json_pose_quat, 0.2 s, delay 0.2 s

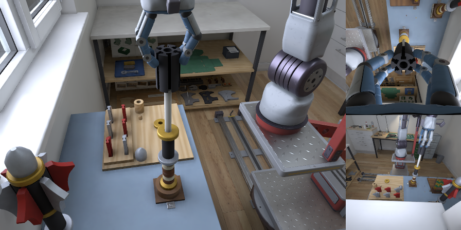R 724 156 463, -1 -2 -100, 100 0 -1, 40, tips 18 -28 146, 18 28 146, -18 29 146, -18 -28 147. Base. Camera 790 617 686, -13 -77 -63, -99 16 1
{"arm": {"position": [0.724, 0.156, 0.463], "rotation": [0.004, 0.705, 0.709, -0.011], "gripper": 0.040, "thumb": [0.018, -0.028, 0.146], "index": [0.018, 0.028, 0.146], "middle": [-0.018, 0.029, 0.146], "ring": [-0.018, -0.028, 0.147]}, "base": [0.000, 0.000, 0.000]}

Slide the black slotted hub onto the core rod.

{"arm": {"position": [0.725, 0.158, 0.451], "gripper": 0.038, "thumb": [0.018, -0.027, 0.147], "index": [0.018, 0.027, 0.147], "middle": [-0.018, 0.028, 0.146]}}
